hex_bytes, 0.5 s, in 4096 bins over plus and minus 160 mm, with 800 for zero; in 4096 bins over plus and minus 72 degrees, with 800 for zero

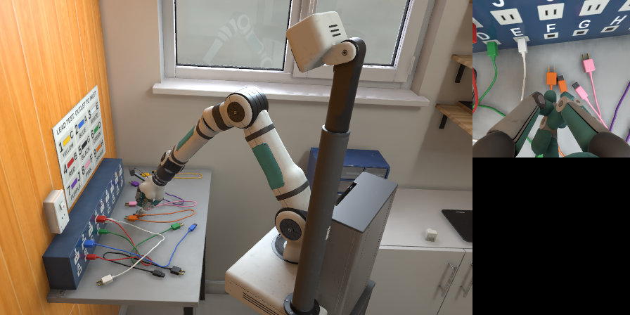R -324 874 1176, -54 84 6, 74 44 51, 22, tips 0 24 108, -22 9 81, 14 20 147, 4 -8 129, -24 -8 146. Base. Camera 944, 3 48 88, 100 -5 0

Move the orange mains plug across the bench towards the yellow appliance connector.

87E75A8CF7FD804806D0E800800800800800800800800800800800800800800800800800800
